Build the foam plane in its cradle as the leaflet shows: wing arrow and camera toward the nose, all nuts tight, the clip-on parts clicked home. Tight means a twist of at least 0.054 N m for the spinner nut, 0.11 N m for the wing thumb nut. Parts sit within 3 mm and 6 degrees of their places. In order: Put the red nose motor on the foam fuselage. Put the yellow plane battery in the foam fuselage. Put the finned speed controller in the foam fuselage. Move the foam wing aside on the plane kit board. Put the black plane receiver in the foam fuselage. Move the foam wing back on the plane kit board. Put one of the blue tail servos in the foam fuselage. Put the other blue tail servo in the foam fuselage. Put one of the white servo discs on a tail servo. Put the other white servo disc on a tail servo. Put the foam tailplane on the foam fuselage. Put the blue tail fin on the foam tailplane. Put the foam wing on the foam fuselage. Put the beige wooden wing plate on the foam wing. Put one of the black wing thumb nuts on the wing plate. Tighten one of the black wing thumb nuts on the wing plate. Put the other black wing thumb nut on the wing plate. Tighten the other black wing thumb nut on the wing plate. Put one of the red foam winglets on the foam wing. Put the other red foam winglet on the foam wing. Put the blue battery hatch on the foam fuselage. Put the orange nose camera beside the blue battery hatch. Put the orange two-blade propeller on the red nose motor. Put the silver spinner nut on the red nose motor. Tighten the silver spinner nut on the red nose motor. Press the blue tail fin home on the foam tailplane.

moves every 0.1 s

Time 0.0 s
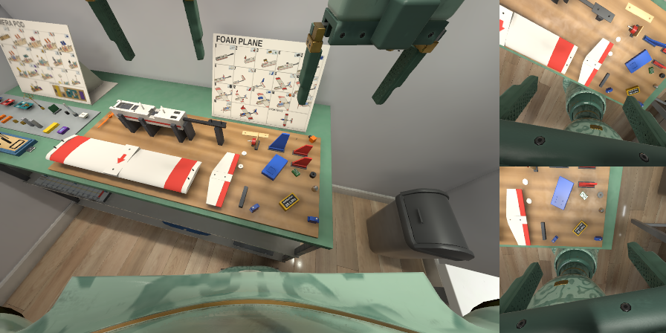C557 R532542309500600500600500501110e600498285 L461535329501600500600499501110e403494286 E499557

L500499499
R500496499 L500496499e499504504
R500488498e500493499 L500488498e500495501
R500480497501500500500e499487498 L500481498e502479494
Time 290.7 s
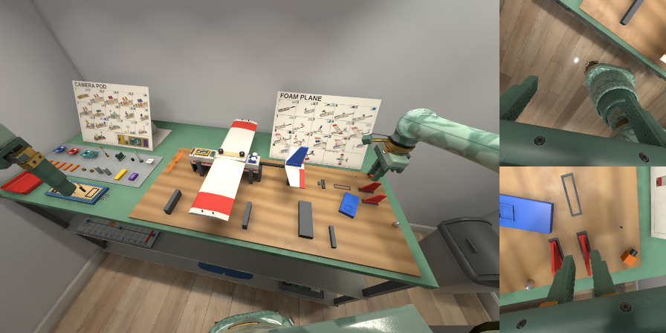C546 R611619349501600499520501598021e623550280 L402563292501600500599499514110e362524234 E492546

R502500500
R504501499
R506503498
R508505498
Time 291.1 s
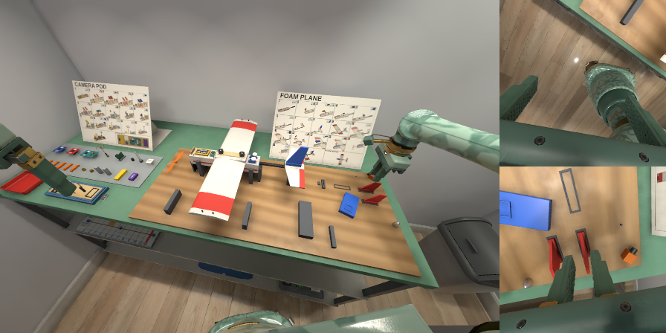C546 R613620349501600499520501598021e623550280 L402563292501600500599499514110e362524234 E492546

R507508498500499500500
R505511499
R502516500
R501520500
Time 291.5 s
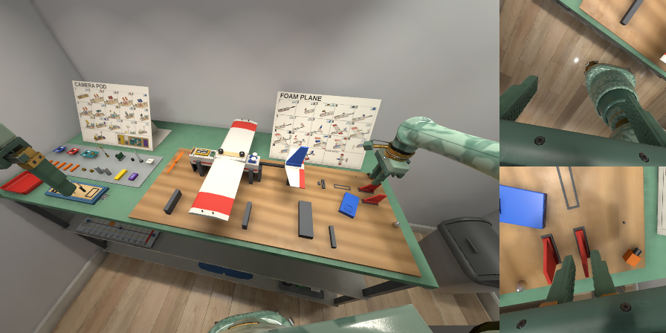C546 R614626349501600499519501598021e622551280 L402563292501600500599499514110e362524234 E492546

R500523499
R500524499
R500524500
R500523500
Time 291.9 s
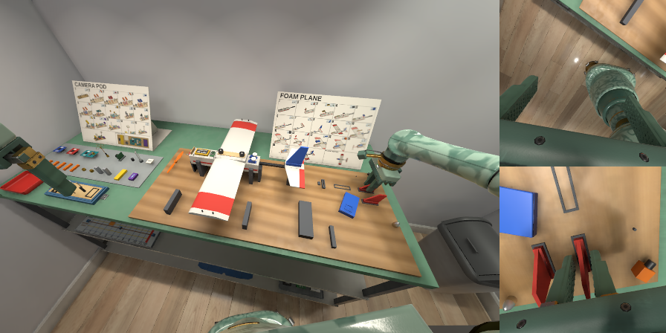C546 R615636349501600499519501598021e620556281 L402562292501600500599499514110e362524234 E492546

R500514500
hold
hold
hold
hold
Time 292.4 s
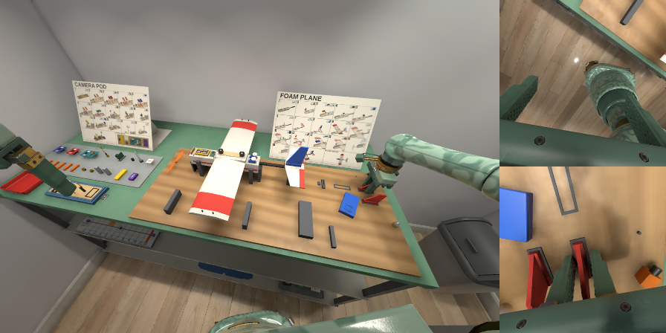C546 R615638349501600499519501598021e620557282 L402563292501600500599499514110e362524234 E492546

hold
R501500499
hold
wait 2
R500500500500500500497
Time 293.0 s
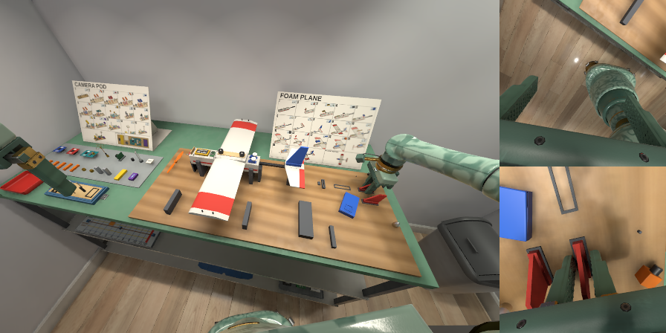C546 R615639349501600499519501598021e620557282 L402563292501600500599499514110e362524234 E492546

R500500500500500500496
hold
R500499499500500500497
hold
